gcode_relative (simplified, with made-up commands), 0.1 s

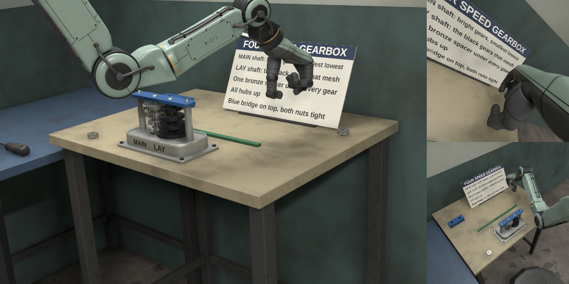R 669 -212 105, -1 0 -100, 98 -21 -1, 22, tips 23 28 129, 22 85 131, 8 53 89, -13 48 80. Base. Camera -506 -1104 494, 67 67 -32, 69 -72 -6

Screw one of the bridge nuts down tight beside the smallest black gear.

G91 G1 X12.2 Y-18.6 Z-7.8 A0.1 B0.1 C-1.3 S21.9
